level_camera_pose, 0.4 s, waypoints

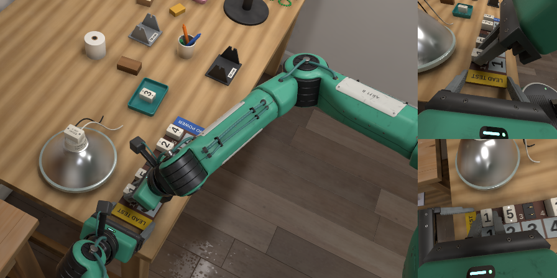R -41 944 495, -46 86 22, 44 1 90, 25. L -43 969 442, 36 57 74, 90 -1 -43, 90. Camera 985, 11 82 57, 99 -14 0
R490736374454586522544501590025 L489742361536557574590499457090

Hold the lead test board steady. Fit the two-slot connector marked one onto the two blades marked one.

R490740374455587521544501590001 L489743361536557574590499456080
